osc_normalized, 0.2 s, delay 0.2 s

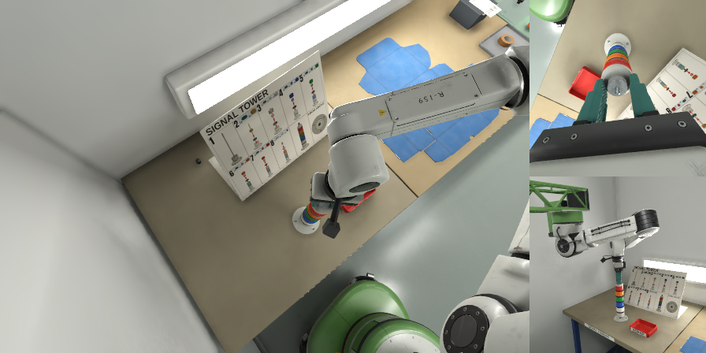R 603 -79 258, 0 0 -100, 77 64 0, 35. Base. Camera 602 138 860, 22 -25 -94, -70 -72 2

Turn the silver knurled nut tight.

[0.001, 0.000, 0.000, 0.007, 0.012, 0.632, 0.25, 0.000, 0.000, 0.000]
